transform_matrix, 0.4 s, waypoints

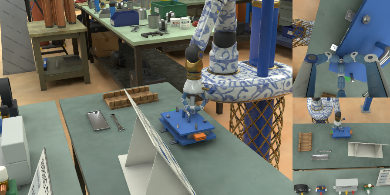R 346 249 65, 2 1 -100, 100 -5 2, 13, tips 0 -14 132, 12 7 133, -13 7 132. Base. Camera 969 1516 703, -29 -88 -37, -94 33 -5
matrix: 0.050 0.999 0.016 0.346 0.999 -0.050 0.012 0.249 0.012 0.016 -1.000 0.065; gripper: 0.013; thumb: 0.000 -0.014 0.132; index: 0.012 0.007 0.133; middle: -0.013 0.007 0.132
base: 0.000 0.000 0.000

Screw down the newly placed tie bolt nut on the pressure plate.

matrix: -0.157 0.987 0.014 0.345 0.988 0.157 0.014 0.249 0.011 0.016 -1.000 0.066; gripper: 0.000; thumb: 0.000 -0.012 0.132; index: 0.007 0.004 0.131; middle: -0.007 0.004 0.131
